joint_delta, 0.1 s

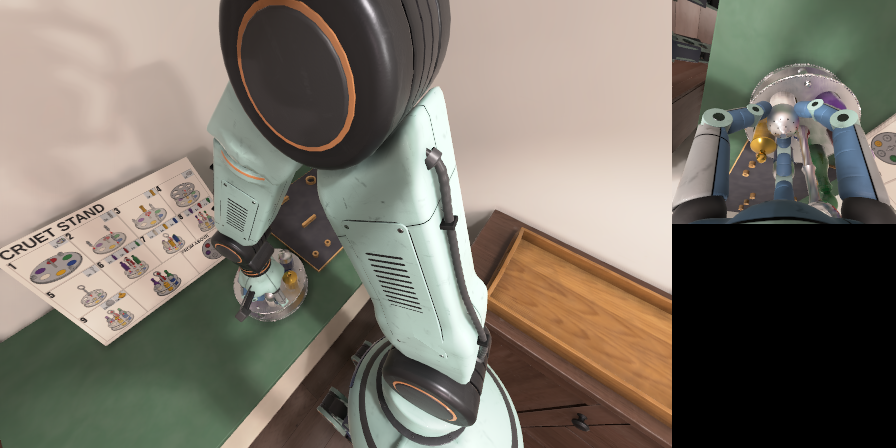R joints -10 11 135 -7 24 18, 317 55 897, 3 -2 -100, 100 -1 3, 31, tips 0 -24 146, 19 11 146, -21 12 146. Torso joints 261. Base. Camera 23 153 1504, 41 -47 -78, -76 -65 0

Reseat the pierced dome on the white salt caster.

R500501500500499500504t500497500i503501500m497502500 B500500500
